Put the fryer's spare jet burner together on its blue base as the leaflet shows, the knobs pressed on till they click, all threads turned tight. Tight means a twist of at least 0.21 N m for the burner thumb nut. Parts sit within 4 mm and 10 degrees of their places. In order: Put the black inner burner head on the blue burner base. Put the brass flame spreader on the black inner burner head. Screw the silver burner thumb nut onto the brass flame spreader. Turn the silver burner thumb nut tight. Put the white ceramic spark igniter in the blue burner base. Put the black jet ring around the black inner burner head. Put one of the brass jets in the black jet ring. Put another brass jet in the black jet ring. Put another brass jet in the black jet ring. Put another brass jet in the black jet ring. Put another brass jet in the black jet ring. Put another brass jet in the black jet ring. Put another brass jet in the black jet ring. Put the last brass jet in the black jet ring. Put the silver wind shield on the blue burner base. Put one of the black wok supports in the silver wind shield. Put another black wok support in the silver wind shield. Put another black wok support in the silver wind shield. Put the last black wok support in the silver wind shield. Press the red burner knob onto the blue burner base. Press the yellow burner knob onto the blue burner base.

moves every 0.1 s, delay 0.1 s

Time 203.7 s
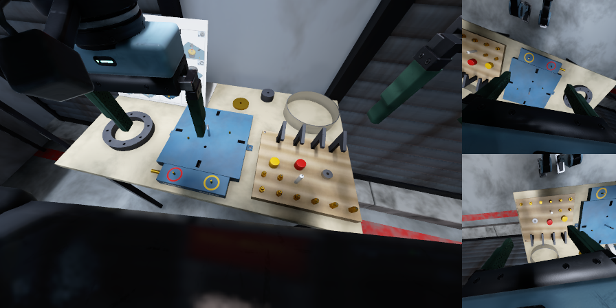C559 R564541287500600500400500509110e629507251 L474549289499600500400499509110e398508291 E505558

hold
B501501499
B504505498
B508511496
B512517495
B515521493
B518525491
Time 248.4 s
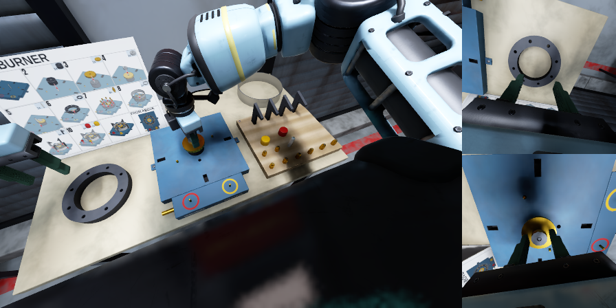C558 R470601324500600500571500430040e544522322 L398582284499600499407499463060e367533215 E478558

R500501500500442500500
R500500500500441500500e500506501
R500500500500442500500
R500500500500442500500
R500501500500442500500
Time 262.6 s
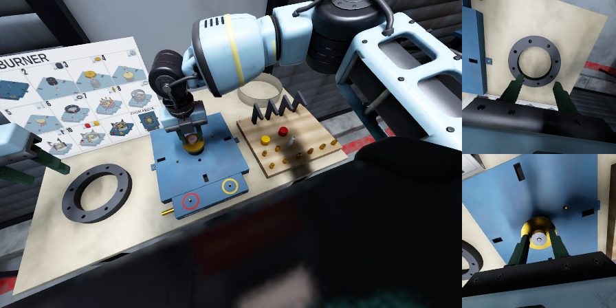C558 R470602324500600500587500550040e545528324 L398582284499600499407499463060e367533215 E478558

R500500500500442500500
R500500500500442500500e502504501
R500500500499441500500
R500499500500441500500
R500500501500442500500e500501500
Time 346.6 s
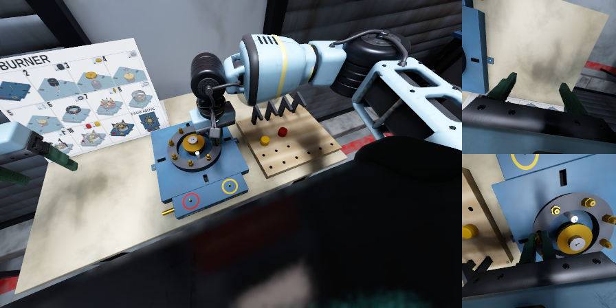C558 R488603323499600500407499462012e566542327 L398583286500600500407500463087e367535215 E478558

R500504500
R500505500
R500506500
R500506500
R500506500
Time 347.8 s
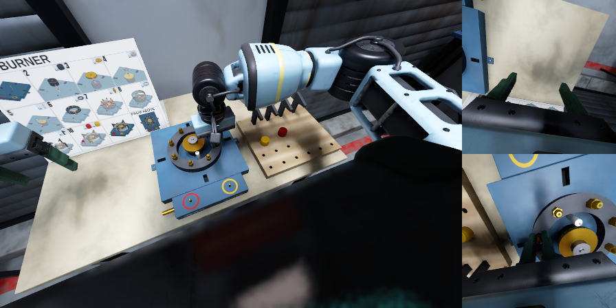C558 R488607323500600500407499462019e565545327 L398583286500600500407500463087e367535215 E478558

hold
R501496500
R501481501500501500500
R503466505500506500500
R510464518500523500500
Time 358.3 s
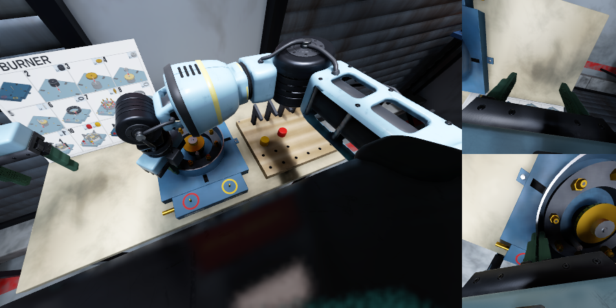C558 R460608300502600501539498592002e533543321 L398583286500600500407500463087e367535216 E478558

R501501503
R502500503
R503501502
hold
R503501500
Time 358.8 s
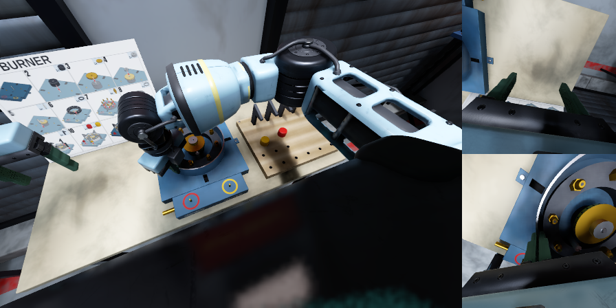C558 R460608300502600501539499592002e533543321 L398583286500600500407500463087e367535216 E478558

R503501499
R502500498
hold
R499501498
R498501497
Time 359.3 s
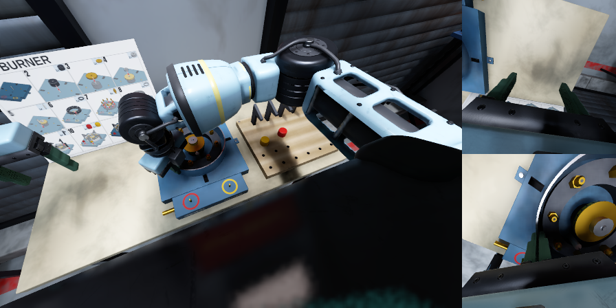C558 R461608300502600501539498592002e533543321 L398583286500600500407500463087e367535216 E478558

R497500497
R497500499
R497500501
R498501502
hold
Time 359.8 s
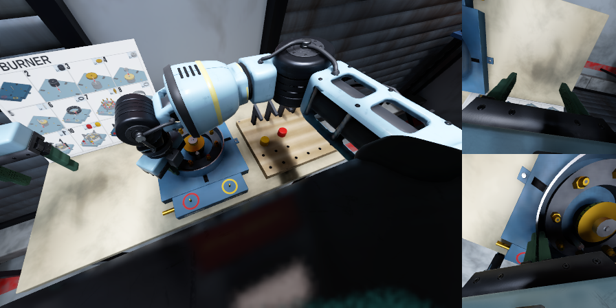C558 R460608299502600501539498592002e532543321 L398583286500600500407500463087e367535216 E478558

R499501503
R499500504
hold
R501501503
R501501503
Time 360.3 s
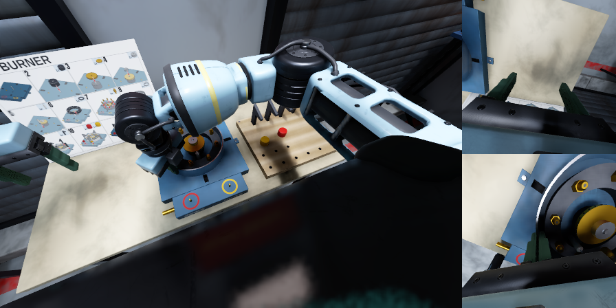C558 R459608300502600501539499592002e532543321 L398583286500600500407500463087e367535216 E478558

R501501503
R502501503
R502501504
R503501503
hold
R502501501
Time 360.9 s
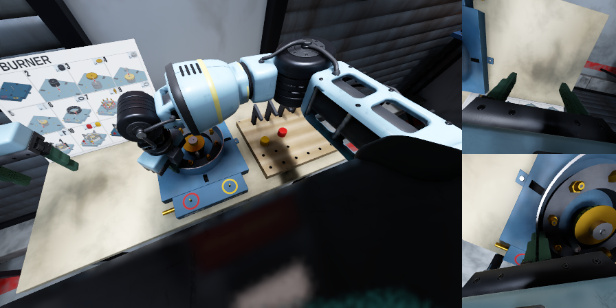C558 R460608301502600501539499592002e533543321 L398583286500600500407500463087e367535216 E478558

R502501500
R503501499
R503501499
R503501499
R502501499
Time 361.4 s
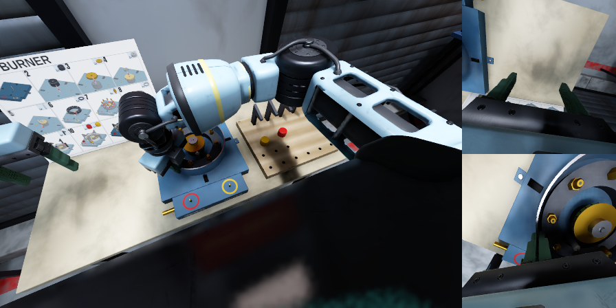C558 R461608301502600501539498592002e534543321 L398583286500600500407500463087e367535216 E478558

R501501498
hold
R500500498
R500500497
hold
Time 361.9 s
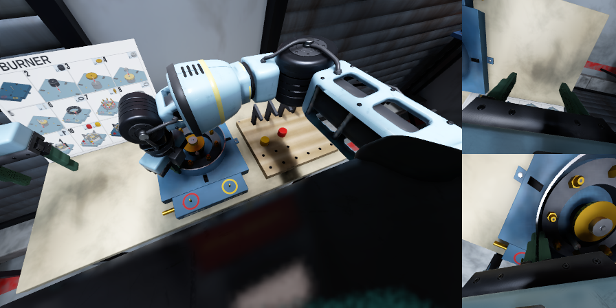C558 R461608300502600501539498592002e533543321 L398583286500600500407500463087e367535216 E478558

R499500497
R498501498
R498501499
R498501500
R498500501
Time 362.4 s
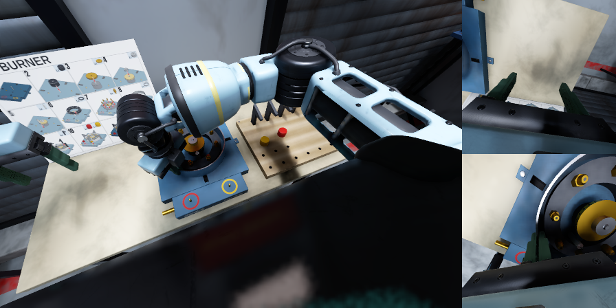C558 R460608299502600501539498592002e533543321 L398583286500600500407500463087e367535216 E478558

R497500501
hold
R498501501
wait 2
R499501502
hold
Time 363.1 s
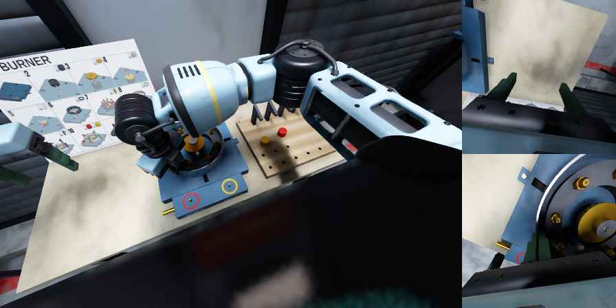C558 R460608299502600501539498592002e532543321 L398583286500600500407500463087e367535216 E478558

R499500503
R499500503
R499501503
R500501503
hold
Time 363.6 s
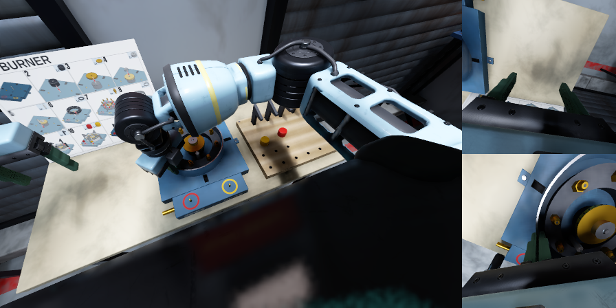C558 R459608300502600501539499592002e532543321 L398583286500600500407500463087e367535216 E478558

R501501503
R502501503
R502501504
R502501504
R503501503
hold
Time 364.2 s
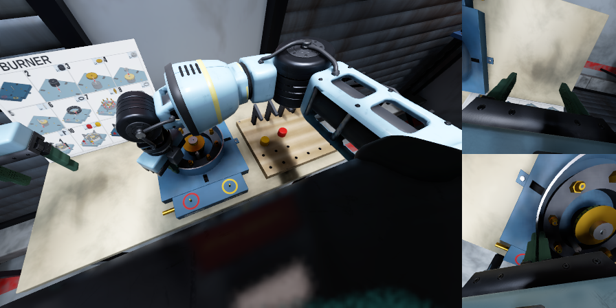C558 R460608301502600501539499592002e533543321 L398583286500600500407500463087e367535216 E478558

R502500501
R502501500
R503501499
hold
R502501499
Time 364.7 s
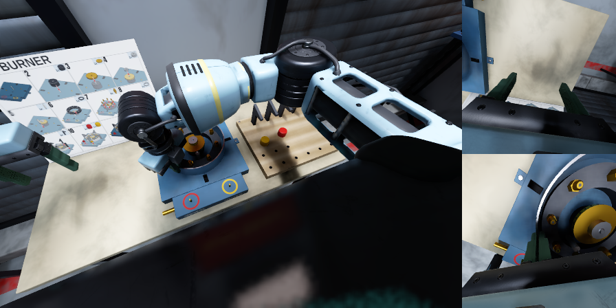C558 R461608301502600501539498592002e534543321 L398583286500600500407500463087e367535216 E478558

R502501498
hold
R501501498
R500500498
hold
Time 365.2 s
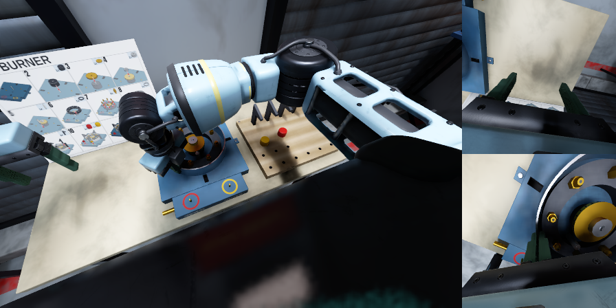C558 R461608300502600501539498592002e534543321 L398583286500600500407500463087e367535216 E478558

R499500498
R499501497
R498501498
R497500499
R497500500
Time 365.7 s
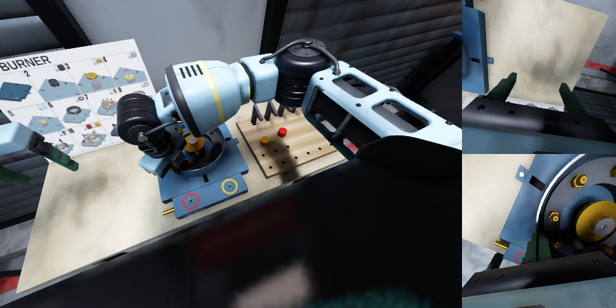C558 R460608299502600501539498592002e533543321 L398583286500600500407500463087e367535216 E478558

R498501502
R499501503
R500500504
R501501504503501499500
R501501504503502499500
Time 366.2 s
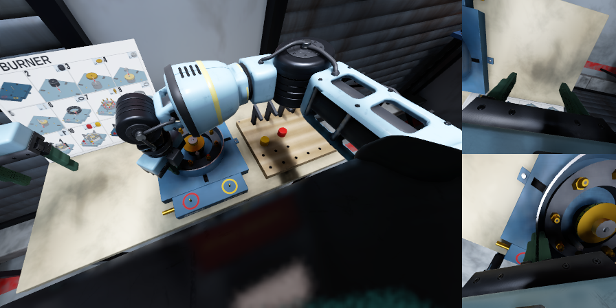C558 R460608300502600501539499592002e533543321 L398583286500600500407500463087e367535216 E478558

hold
R501500502502498499500
R501500501502496499500
R501501501
R501501500503502499500
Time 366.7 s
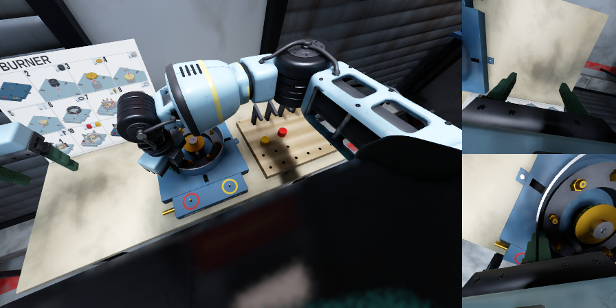C558 R460608300502600501537499593002e533543321 L398583286500600500407500463087e367535216 E478558

R501501500503504499500
hold
R501501499502499499500
R501500499502497499500
R500501499501497499500
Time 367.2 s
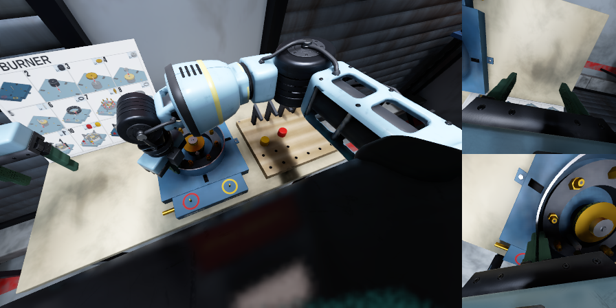C558 R460608300502600502539497592002e533543321 L398583286500600500407500463087e367535216 E478558

R500500499501500500500
R500501499502503500500
R499501500502503499500
R498500500
R498500500502497500500
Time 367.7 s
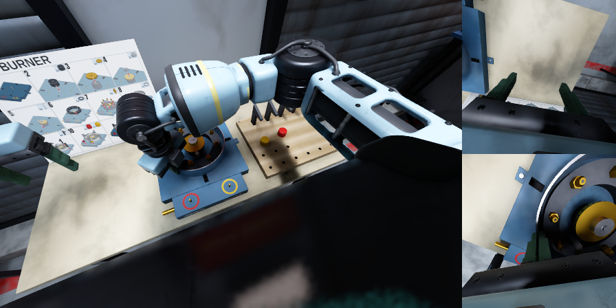C558 R460608300503600501540498591002e533543321 L398583286500600500407500463087e367535216 E478558

R498500501502496500500
R498501502502499500500
R499500502502503500500
R500501502502504500500
R501501502502502499500
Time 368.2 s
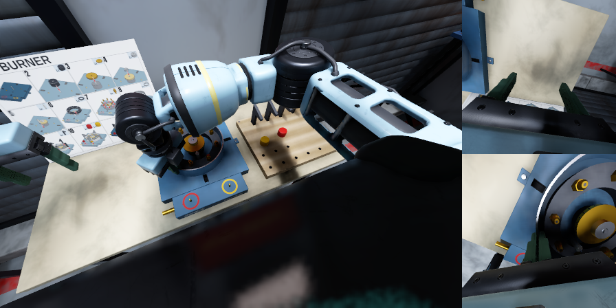C558 R460608300502600501540498592002e532543321 L398583286500600500407500463087e367535216 E478558

R501501502502498499500
R502500502503496499500
R503501502
R502501501502502499500
R502501501502504499500
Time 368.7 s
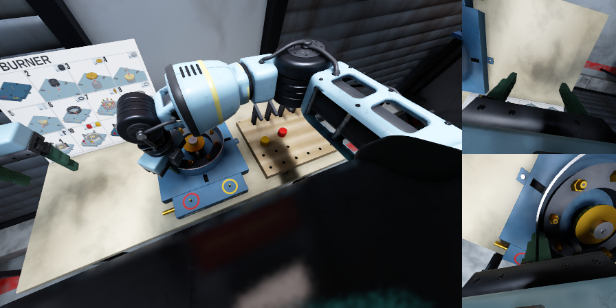C558 R460608300502600501538498593002e533543321 L398583286500600500407500463087e367535216 E478558

R502500500
R501500499502498499500
R500501498502496499500
hold
R499501498502501500500
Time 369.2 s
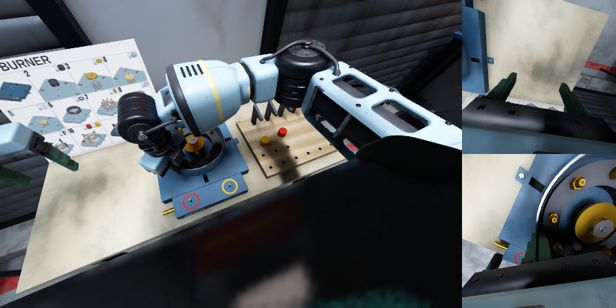C558 R460608300502600501537498593002e533543321 L398583286500600500407500463087e367535216 E478558

R498501498502504500500
R497500498
R497500500501499500500
R498500501501497500500
R499501503502497499500
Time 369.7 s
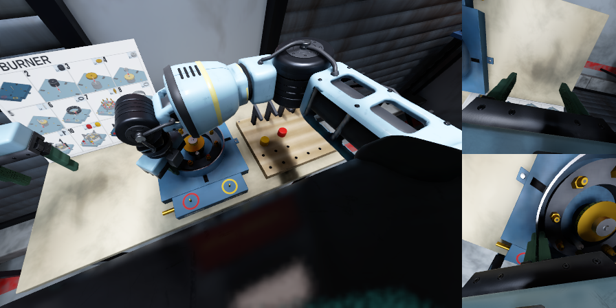C558 R460608299502600501539498592002e532543321 L398583286500600500407500463087e367535216 E478558

R499500503503500499500
R500500503503503499500
R501500504502504499500
R502501503502501500500
R502501502502497499500
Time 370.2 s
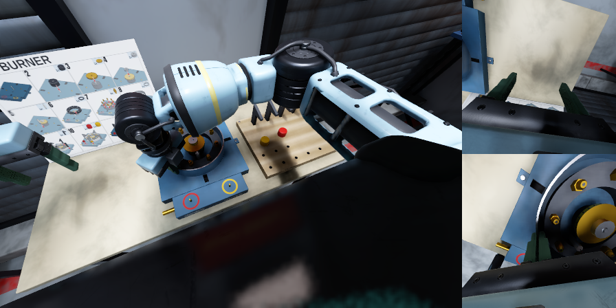C558 R460608300502600501541499591002e533543321 L398583286500600500407500463087e367535216 E478558

R502501501503496499500
R502501501503499499500
R502501500502502499500
R502501500502504499500
R503501499502502499500
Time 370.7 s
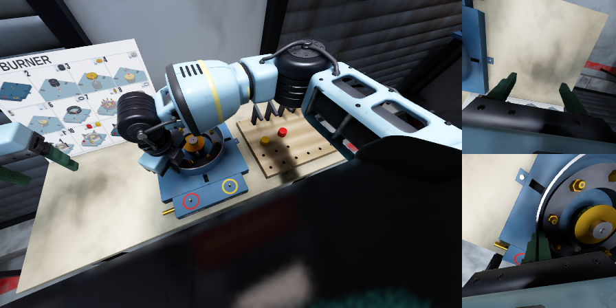C558 R460608301502600501539498592002e533543321 L398583286500600500407500463087e367535216 E478558

R502501499502498499500
R501501499502496499500
R500501498
R500501498502501499500
R499501498501504500500
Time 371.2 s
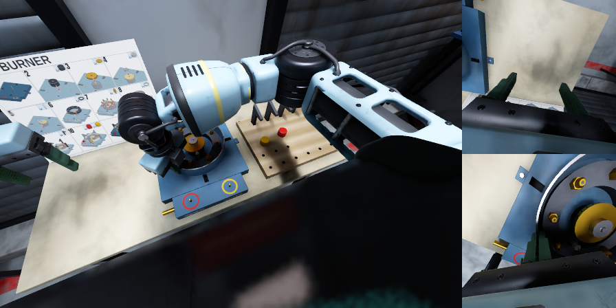C558 R461608300502600502538497593002e533543321 L398583286500600500407500463087e367535216 E478558

R499500498501503500500
R498500498502499499500
R498500498502496499500
R498500499
R499500501502501500500
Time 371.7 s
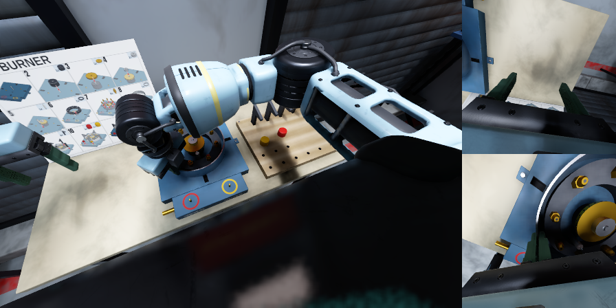C558 R460608299502600502537498593002e533543321 L398583286500600500407500463087e367535216 E478558

R499500502502503500500
R498500502502503499500
R498501502502500499500
R499501502502497499500
R500501502502497499500
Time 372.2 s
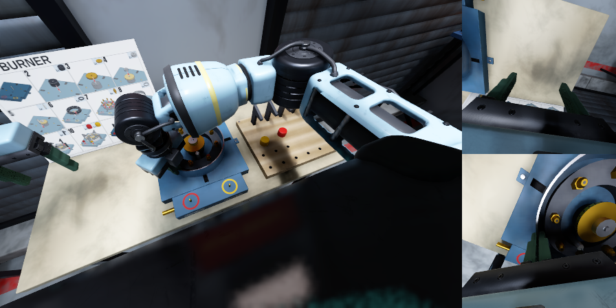C558 R459608300502600501539498592002e532544321 L398583286500600500407500463087e367535216 E478558

hold
R500501502502503499500
R500501503502504499500
R501501503502501499500
R501501503503497499500
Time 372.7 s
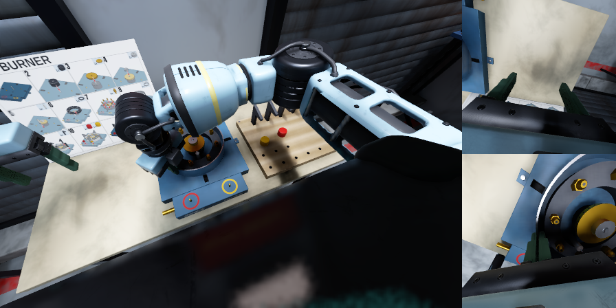C558 R459608300502600501540499591002e532544321 L398583286500600500407500463087e367535216 E478558

R501501503503496499500
R501501502502499499500
R502500502502502499500
R502500502503503499500
hold
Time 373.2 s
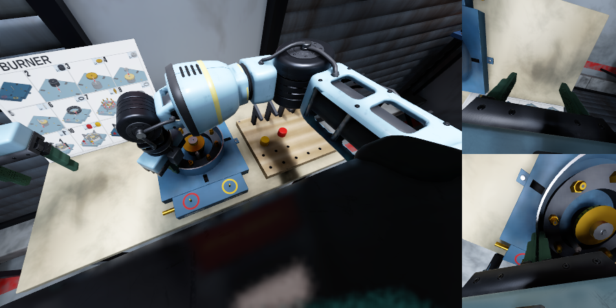C558 R460608301502600501539498592002e533544321 L398583286500600500407500463087e367535216 E478558

hold
R500497501
R500494501502499499500
R500493500
hold
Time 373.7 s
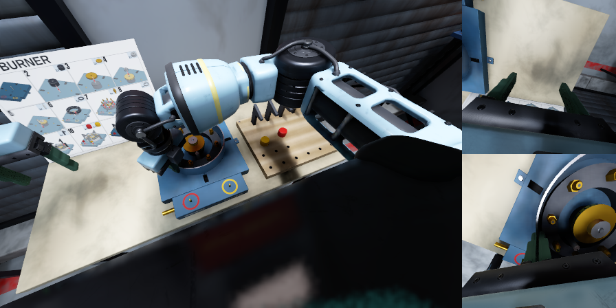C558 R460607301502600501539498592002e533543321 L398583286500600500407500463087e367535215 E478558

hold
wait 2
R501499500501499499500
R501500499500499499500
R501501499
R500502500
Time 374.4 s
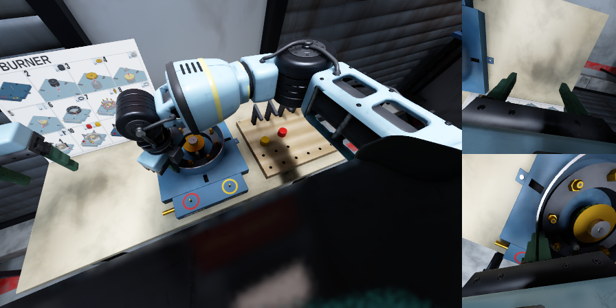C558 R460607300503600499538500592002e533544321 L398583286500600500407500463087e367535215 E478558

R500504500
R500503500
R501503500
hold
hold
R500498500502500499500
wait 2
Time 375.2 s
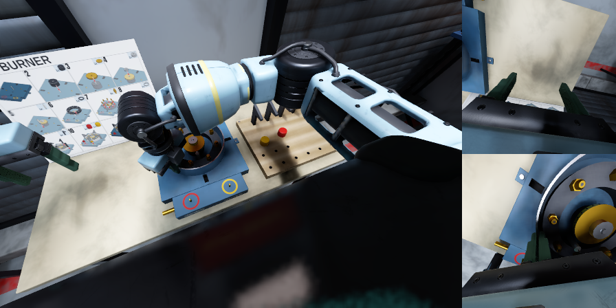C558 R460608300502600500539499592002e533544321 L398583286500600500407500463087e367535215 E478558

hold
R500500500500500500524
hold
hold
hold
hold
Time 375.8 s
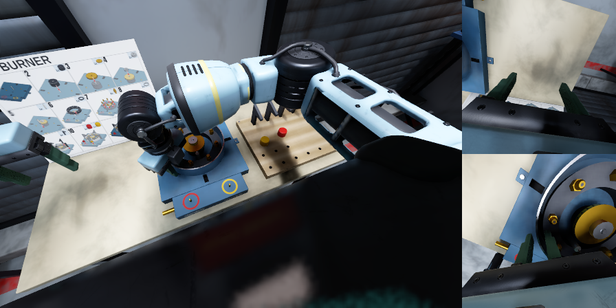C558 R460608300502600500539499592026e533544321 L398583286500600500407500463087e367535216 E478558

hold
R501495501500501500500
R503482502499503500500
R509471507499505500500
R519467517500509500500
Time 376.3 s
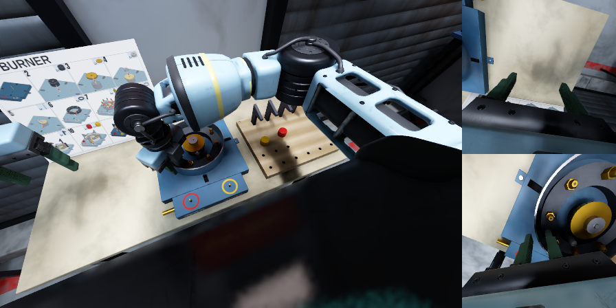C558 R462601302502600499542500591026e536540322 L398583286500600500407500463087e367535216 E478558

R529470526500512500500
R535477531500513501500
R538483534500513501500
R538485535500513500500
R538484535500513500500
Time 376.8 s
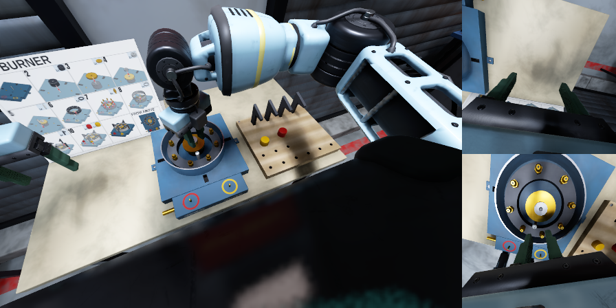C558 R480589319501600499562500578026e557535327 L398583286500600500407500463087e367535216 E478558

R538484535500513500500
R539485535500513500500e539490498
R538485535500513500500e534492497
R538485535500513500500e531495496
R538485535500513500500e529497495
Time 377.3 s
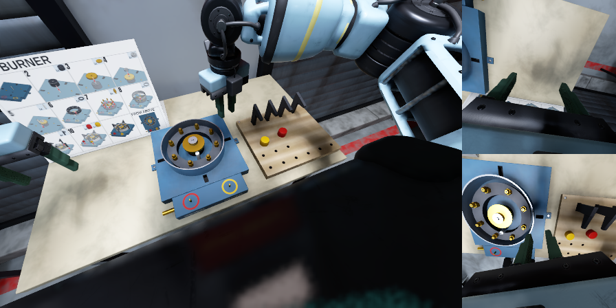C558 R501580338500600498580501560026e577531326 L398583286500600499407500463087e367535215 E478558

R538485535501512500500e527495494
R539491535501513500500e524497494
R535502533500512500500e522501494
R527521526500509500500
R518540517500506500500
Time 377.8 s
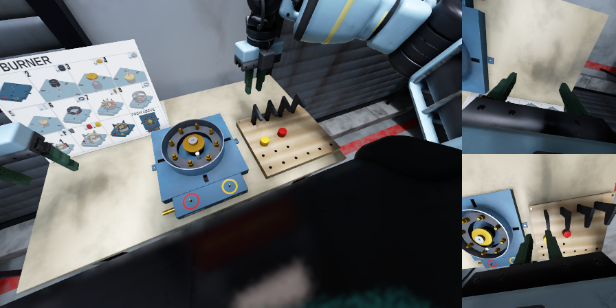C558 R519580356499600499591501542026e589532323 L398583286500600500407500463087e367535216 E478558

R508549508501503500500
R502549502
R500541500
R500528500
R500514500
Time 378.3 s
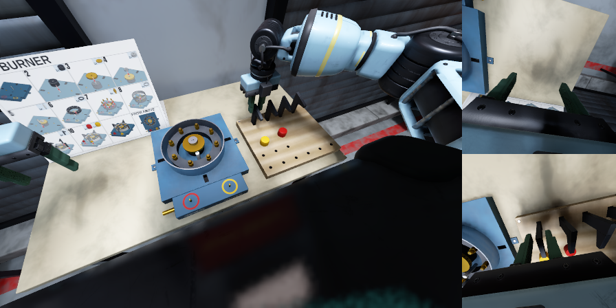C558 R522603358500600500592501539026e591542323 L398583286500600500407500463087e367535216 E478558

hold
hold
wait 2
R500498498500501500500
R501497497500502499500
hold
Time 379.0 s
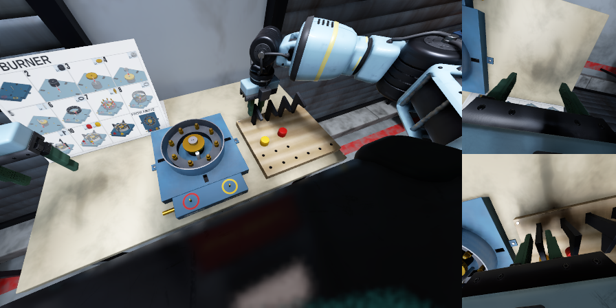C558 R522603357500600500592500539026e591542323 L398583286500600500407500463087e367535216 E478558

hold
R500500500
hold
R500500500500500500474
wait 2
R500500500
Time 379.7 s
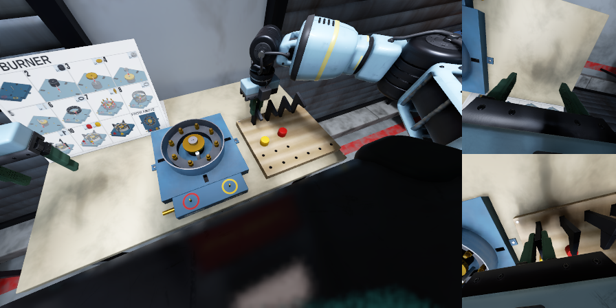C558 R522603357500600500593500538009e591542323 L398583286500600500407500463087e367535216 E478558

R500497500
R500484500
R499468499500498500500
R493456496500491500500
R485454492500483500500e490477502
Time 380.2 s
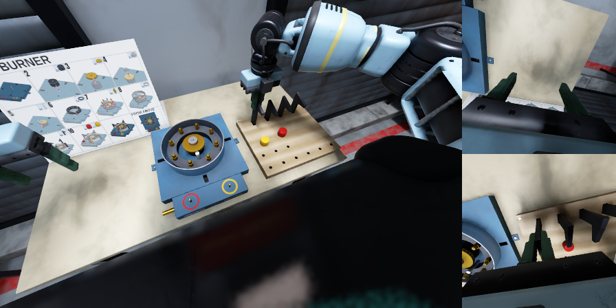C558 R521591356500600500590500543009e591537323 L398583286500600500407500463087e367535216 E478558

R474460486499479500500
R465470481499477500500
R458480477500477500500
R456485476500477501500
R455487476500477501500
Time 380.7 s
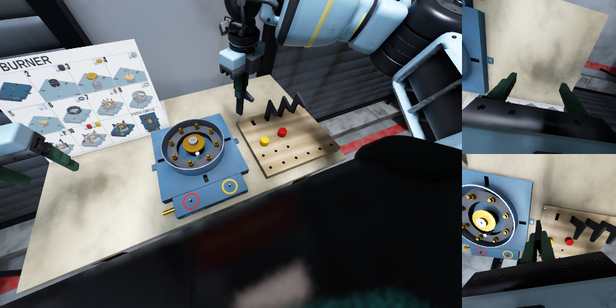C558 R502576346500600499565500576009e576530326 L398584286500600500407500463087e367535216 E478558

R455487476500477500500
R455487475500477500500
R455487476500477501500
R456487476500477501500e459489496
R456487476500477500500
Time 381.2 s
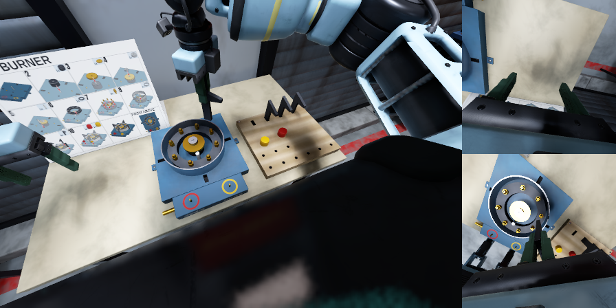C558 R478569333499600499526501596009e554526325 L398583286500600500407500463087e367535216 E478558

R455487475500477500500
R455486475500477501500
R456487476500477500500
R456490476500477500500
R457501477500477501500
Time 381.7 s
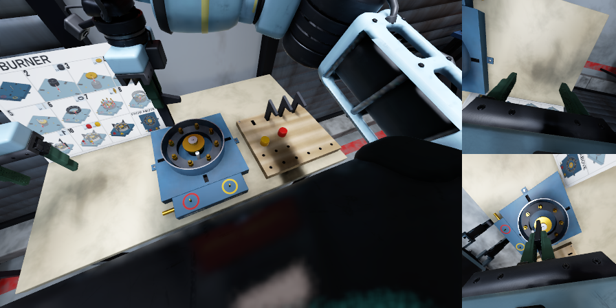C558 R453563319500600499483501598009e529522317 L398583286500600500407500463087e367535216 E478558

R462515480500479501500
R475533487500487500500
R488546494500495500500
R497551499
R500549500
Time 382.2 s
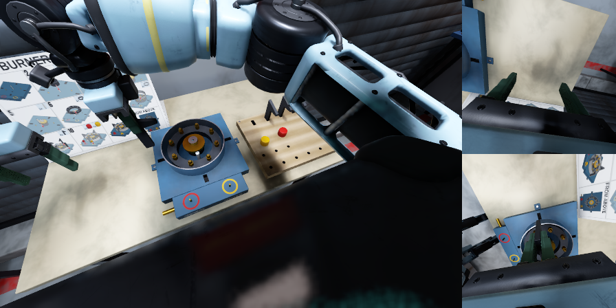C558 R442581313500600499462501593009e519531313 L398583286500600500407500463087e367535215 E478558

R500541500
R500531500
R500516500
hold
R501499499
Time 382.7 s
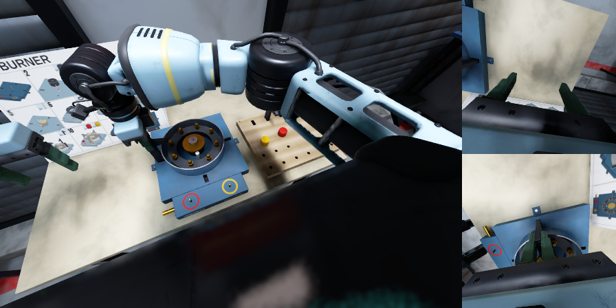C558 R442595313500600499463501593009e519539314 L398583286500600500407500463087e367535215 E478558

hold
hold
hold
R500500501
R500501501501500500500
R500503501
